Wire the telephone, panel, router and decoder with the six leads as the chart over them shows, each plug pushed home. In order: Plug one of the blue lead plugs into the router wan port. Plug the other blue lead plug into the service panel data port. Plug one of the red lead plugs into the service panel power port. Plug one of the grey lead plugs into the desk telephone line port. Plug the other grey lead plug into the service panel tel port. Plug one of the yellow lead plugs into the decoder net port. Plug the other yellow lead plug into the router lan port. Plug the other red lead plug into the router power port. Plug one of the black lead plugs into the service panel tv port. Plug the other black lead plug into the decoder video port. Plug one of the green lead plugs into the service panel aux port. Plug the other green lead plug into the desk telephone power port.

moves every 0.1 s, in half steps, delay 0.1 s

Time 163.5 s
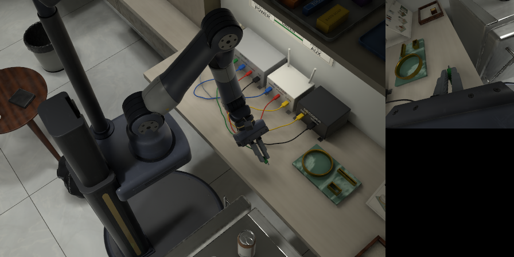C556 R536837441545561435417500444011e501716476

R461496604500464500500
R461498606500464500500
R461500604500462502500
R461500604500462502500
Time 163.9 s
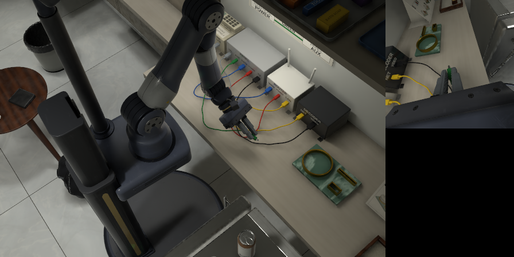C556 R527834463560561448434500425011e489714492

R460498609500460500500
R460498607500462500500
R458500607502462502500
R460500607502462502500
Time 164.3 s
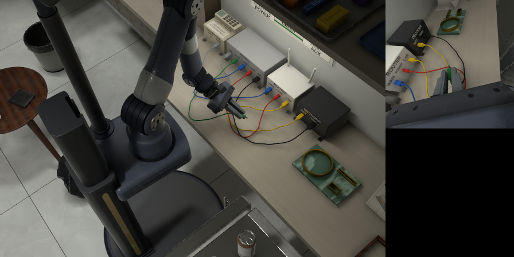C556 R518834487572561466458499409011e475713504

R458498609500460500500
R458498607500462500500
R460498607502462500500
R458498607502462500500
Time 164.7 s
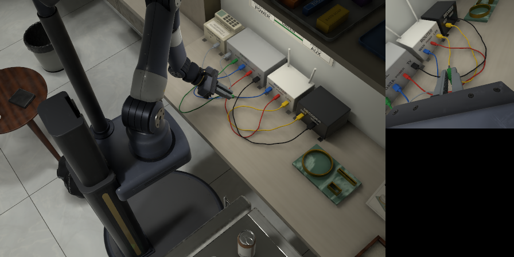C556 R509834510578561488485499401011e461713511

R456498610500460502500
R456498610500460502500
R457496605500462500500
R455498606500462500500
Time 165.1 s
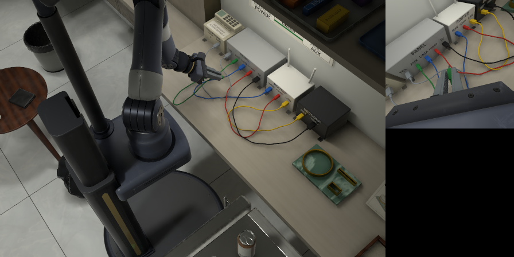C556 R500833534578561511514499401011e451714514

R455498606502460500500
R453498606502460502500
R453496604500464502500
R455496606500466500500
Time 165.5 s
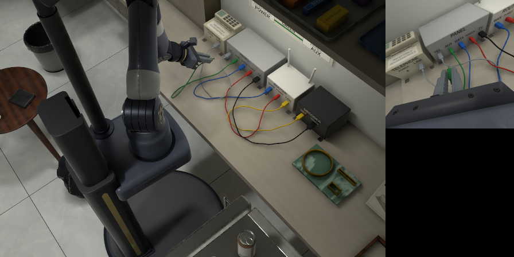C556 R489833557572561533542500409011e445715517

R459498605500472500500
R466502601502478502500
R485508585502488502500
R506516566500494500500
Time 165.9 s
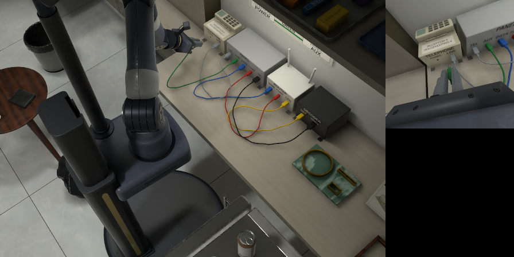C556 R480833580563562547560500420011e442719520

R515514542
R514510519
R509502504
R504500499
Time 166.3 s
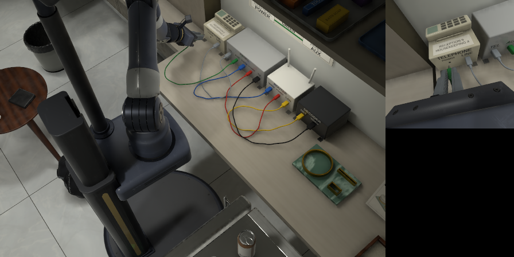C556 R482836591562562548562499421011e444724524

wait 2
R500498498
hold
R502504500
R504516501
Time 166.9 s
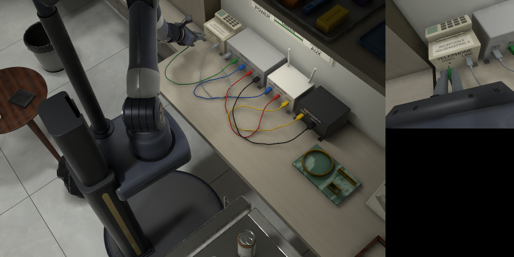C556 R483837591562562548562499421011e444724525

R509530504
R517536511502500502500
R519532512
R516516509
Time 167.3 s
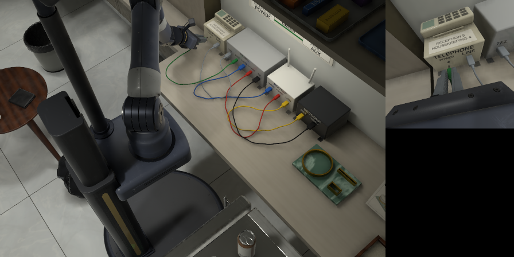C556 R485843593562562549562500421011e445729528

R512502508
R510498506
R510498506
R510498506
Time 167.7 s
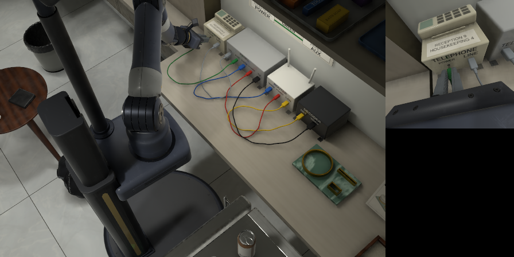C556 R488845595562562549562500421011e447732529

R511498506502500498500
R512498508
R514498509
R517496511503500497500
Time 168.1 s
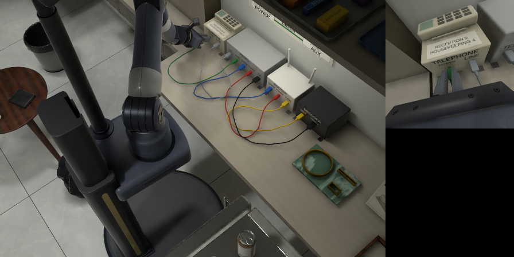C556 R489845596562562549562500421011e448733530

R519496514
R521496514
R519496514503500495500
hold
